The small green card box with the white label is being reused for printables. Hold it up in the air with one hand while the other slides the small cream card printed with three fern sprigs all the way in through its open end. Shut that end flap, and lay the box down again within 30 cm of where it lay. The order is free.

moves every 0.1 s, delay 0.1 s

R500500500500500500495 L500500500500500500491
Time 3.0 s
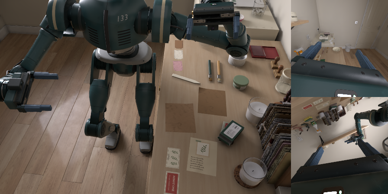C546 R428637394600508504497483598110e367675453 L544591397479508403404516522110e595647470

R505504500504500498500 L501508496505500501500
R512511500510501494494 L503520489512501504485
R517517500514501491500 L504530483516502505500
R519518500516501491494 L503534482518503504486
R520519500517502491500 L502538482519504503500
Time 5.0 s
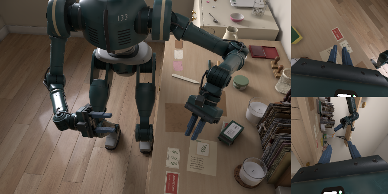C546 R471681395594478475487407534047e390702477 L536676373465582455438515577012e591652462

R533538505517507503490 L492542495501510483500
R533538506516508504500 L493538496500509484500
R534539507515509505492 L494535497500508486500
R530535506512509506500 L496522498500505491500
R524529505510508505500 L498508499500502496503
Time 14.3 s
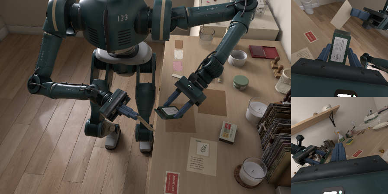C546 R493661388576487436443534425000e384685453 L521673402431558456446500584053e598616486

R499487499518496494500
R500487499519497495500 L500500500
R500487499519497496500e492469481
R500487499519497496500e493467482
R499487499519497497500
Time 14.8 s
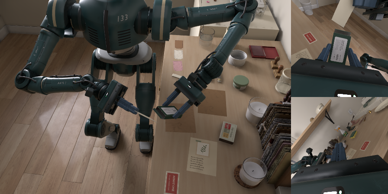C546 R493654387579501439452563438000e379671443 L520673402431557456447500585053e598617485

R499487499520498497500
R500488500520499498500
R502491501520499499500
R505496503519499500500
R509505506515499500500
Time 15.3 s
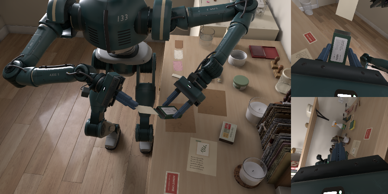C546 R493648387582518445457583464000e377655436 L521673402431557456447500585053e598617485

R514516510508499499500
R514520510503500500500
R508512505
R502503501500500500500
hold
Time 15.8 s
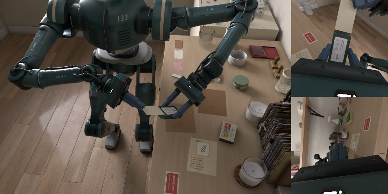C546 R498654391582524448457586473000e381657435 L521673402431557456447500585053e598617485

hold
hold
R499505500e498498500
R497509499501500501500e496498501
R496510498
R497508498500500501500
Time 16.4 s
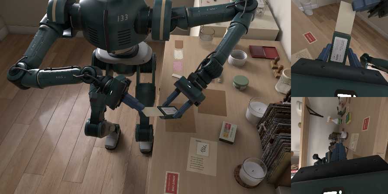C546 R498656391582525448457586474000e380657435 L521673402431557456447500585053e598617485

R502505501499500502500
R507500504498500503500
R511499508497500505500
R513501509496500506500
R515503510496500506500
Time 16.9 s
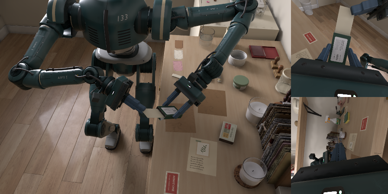C546 R499658392580528447453584472000e382657435 L521673402431557456447500585053e598617485

R515505509497500505500
R514507509498500503500
R513511509
R512512508
R511511508500500500510
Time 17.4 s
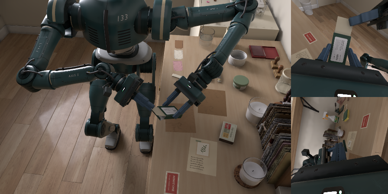C546 R507661397578531446447579468000e390659433 L521673402431557456447500585053e598617485

R507506505e506502499
R503501502e503497498
Re501497499
hold
R495497497
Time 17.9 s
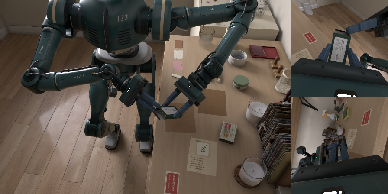C546 R510664399578531446447579468010e393661433 L521673402431557456447500585053e598617485

R490493494
R487491491
R489492492
R494495495
R498498499
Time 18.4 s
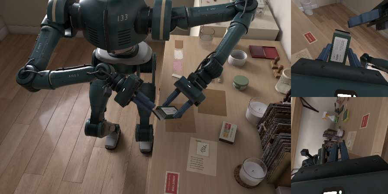C546 R505661396578531446447579468010e389658433 L521673402431557456447500585053e598617485

hold
hold
R496511496
R493521493
R493526493
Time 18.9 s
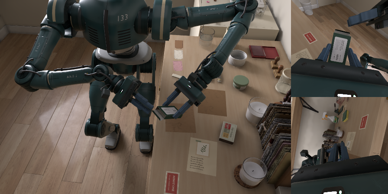C546 R504663395578531446447579468010e388658433 L521673402431557456447500585053e598617485

R498523496
R505514501
R510503506
R511494507e509496495
R509491506e508492494
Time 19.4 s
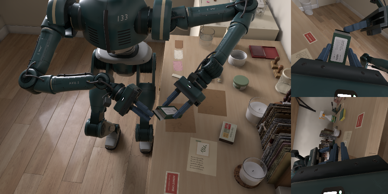C546 R505671394578531446447578468009e388665436 L521673402431557456447500585053e598617485

R509492507500499500500e508495496
R509496506e508499498
R505498503e505500499
R503499502e503500499
R503500502e503501500
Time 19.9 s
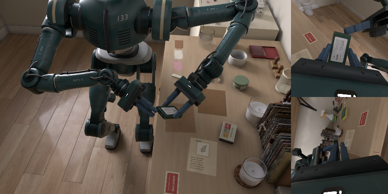C546 R509668396578531446447578468010e392663434 L521673402431557456447500585053e598617485

R503500502e503502500
R503500502
R503501502
R502501502
hold
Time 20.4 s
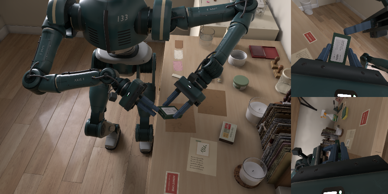C546 R510667397578531446447578468010e393664434 L521673402431558456447500585053e598617486

hold
hold
R491496497500499501503
R480489494500499501532 L499501498501500500500
R468483499500500500500 L501512493504500494500
R463482508500500500539e464486506 L504523486507500488500
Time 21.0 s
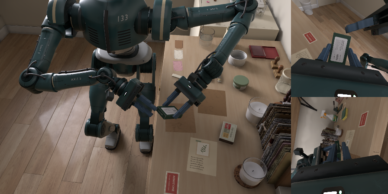C546 R504665396578531446447578467026e386660435 L520674401431559457447500585053e598618483

R466484512500500500500e465488508 L505528482508500485500
R474488511e475489507 L507529481508499484500
R485494506 L509529480509498484500
L508529480509498484500e486557468
R500499500 L507531481508499484500
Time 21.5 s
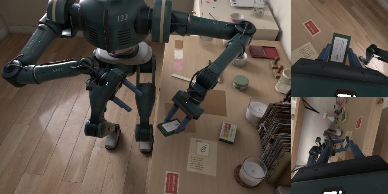C546 R491659401578531446447578468060e374656438 L523687393448578466447501585053e597639472

L506532484507500485500
L504531490505500490500
L502527496
R500500500 L500520499501500499500
L500512500
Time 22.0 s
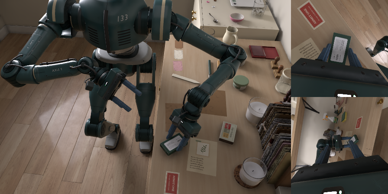C546 R491658401578531446447578468060e374656438 L525703386466591475446503584053e589656460

L500505500
hold
hold
L500500500
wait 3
L500500500500500500521
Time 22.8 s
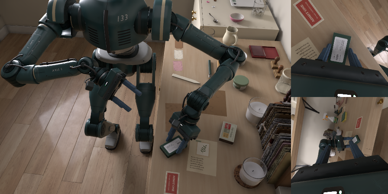C546 R491658401578531446447578468060e374656438 L525706386466591475446502584053e589657460

hold
hold
hold
L500500500
hold
L501495500
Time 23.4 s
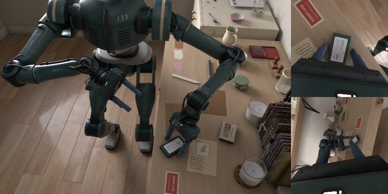C546 R491658401578531446447578468060e374656438 L525706386466591476446502584074e589657460

L502481502
L503465503500500500506
L506453505
L508451507500500500505
L509456507
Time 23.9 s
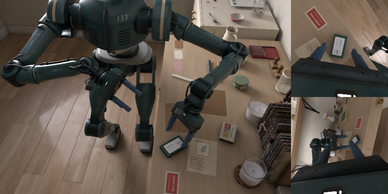C546 R491658401578531446447578467060e374656438 L528688388466591475446503584085e591649461

L506468505
L503484502
L501496501
hold
hold
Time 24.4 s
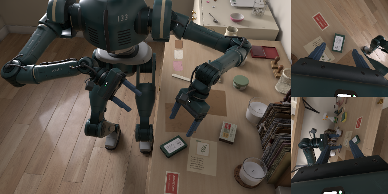C546 R491658401578531446447578468060e374656438 L530679389466591475446503584085e592646461

hold
hold
hold
hold
hold
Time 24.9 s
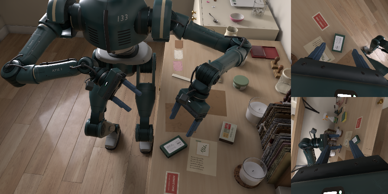C546 R491658401578531446447578468060e374656438 L530679389466591475446503584085e592646461

hold
hold
hold
hold
hold
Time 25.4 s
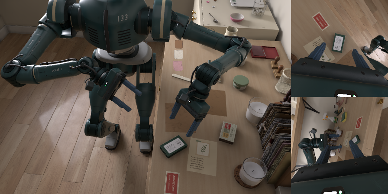C546 R491658401578531446447578468060e374656438 L530679389466591475446503584085e592646461

done
